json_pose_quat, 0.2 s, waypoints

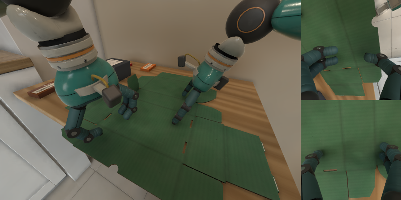R 496 -23 20, 12 34 -93, 96 -27 3, 121, tips 0 -70 145, 12 67 147, -12 69 146. L 353 136 48, 14 -10 -98, -81 56 -17, 48, tips 0 33 130, 12 -31 131, -12 -32 131. Base. Head 12 35. Camera 193 18 240, 80 17 -57, 21 -98 0
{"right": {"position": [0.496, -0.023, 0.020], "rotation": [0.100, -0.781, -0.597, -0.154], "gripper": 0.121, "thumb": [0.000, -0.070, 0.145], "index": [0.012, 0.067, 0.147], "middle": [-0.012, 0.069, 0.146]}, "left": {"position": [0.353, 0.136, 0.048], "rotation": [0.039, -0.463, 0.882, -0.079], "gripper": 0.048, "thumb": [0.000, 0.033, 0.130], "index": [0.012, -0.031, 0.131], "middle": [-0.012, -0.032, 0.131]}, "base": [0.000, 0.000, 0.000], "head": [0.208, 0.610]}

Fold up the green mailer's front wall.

{"right": {"position": [0.495, -0.022, 0.010], "rotation": [0.089, -0.781, -0.597, -0.159], "gripper": 0.106, "thumb": [0.000, -0.064, 0.147], "index": [0.012, 0.067, 0.146], "middle": [-0.012, 0.064, 0.148]}, "left": {"position": [0.319, 0.143, 0.024], "rotation": [0.068, -0.571, 0.813, -0.094], "index": [0.012, -0.032, 0.131]}}
